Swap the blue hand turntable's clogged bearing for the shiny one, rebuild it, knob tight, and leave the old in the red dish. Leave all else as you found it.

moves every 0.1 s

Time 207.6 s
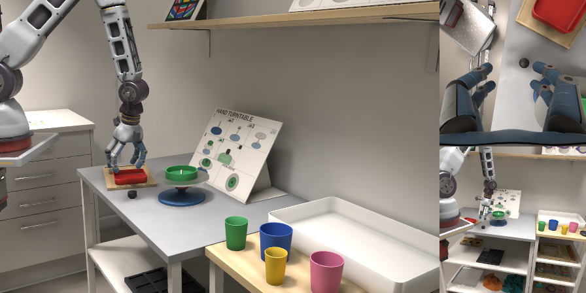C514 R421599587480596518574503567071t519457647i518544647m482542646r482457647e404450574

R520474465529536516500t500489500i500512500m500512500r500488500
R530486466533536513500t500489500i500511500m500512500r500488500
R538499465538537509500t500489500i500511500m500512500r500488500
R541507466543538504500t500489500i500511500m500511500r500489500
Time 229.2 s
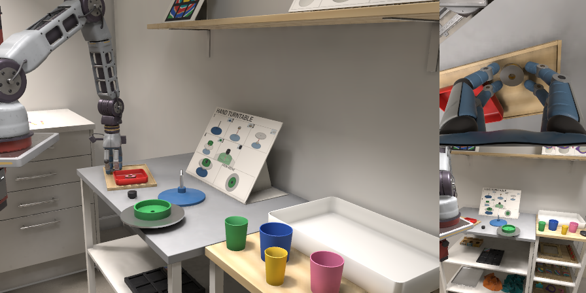C514 R392627660500600500490500600042t518471647i518529647m482529647r482472646e380474638

hold
Rr500498500
hold
Rt500504500i500497500m500497500r500503500
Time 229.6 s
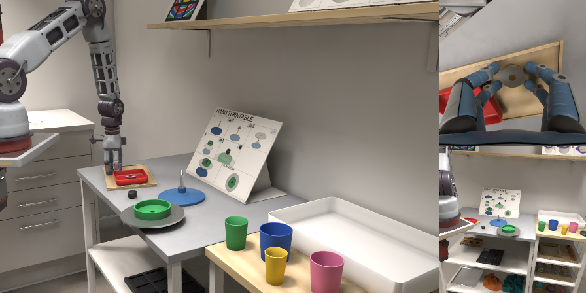C514 R393628660500600500490500600042t518471647i518529647m482529646r482471646e381474638

Rt500505500i500495500m500495500r500505500
Rt500505500i500495500
Rt500505500i500495500m500495500r500505500
Rt500504500i500496500m500495500r500504500
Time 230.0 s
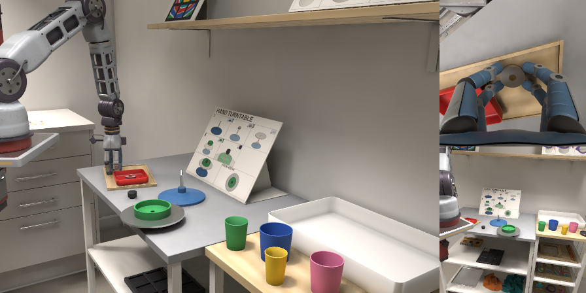C514 R393628660500600500491500600031t518477647i518524647m482524646r482476646e381474638

Rt500507498i500490497m500490497r500510497
Rt500514494i500480492m500480492r500520492
Rt500514494i500480492m500480492r500519492
R500493500t500511496i500484494m500484494r500516494
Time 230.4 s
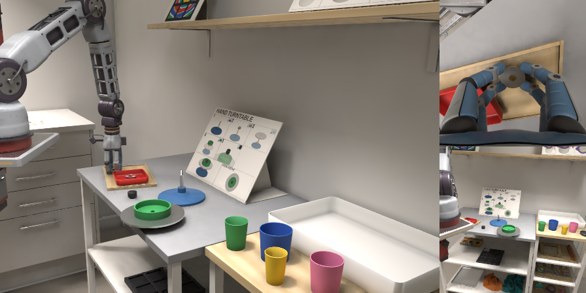C514 R393628660500600500491500600022t519481645i518519645m482519645r482481645e381474638

R500482500m500485495
R501465499500502500500
R503450498500506500500
R511443490500510500500t500511496i500483494m500483494r500517494
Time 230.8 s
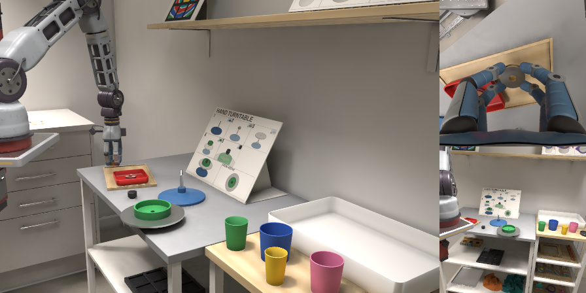C514 R393615660500600500494500600022t519481645i518519645m482519645r482481645e377464632

R524447478500513500500i500482493m500482493r500518493
R538461466500515500500
R547476458499516500500
R552489454499516500500t499511496i500483494m500484494r500517494
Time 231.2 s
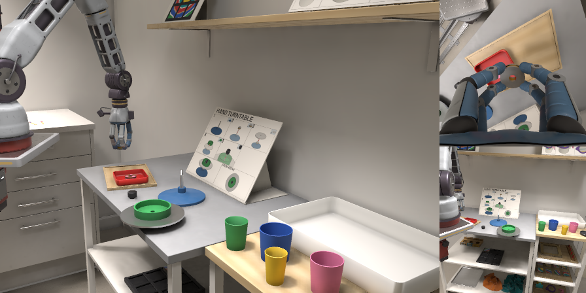C514 R406599648500600501513499599022t519481645i518519645m482519645r482481645e381451615

R553496452499516500500
R554499453500517500500
R554500453500517500500
R554501452500517500500t499510496i500484494
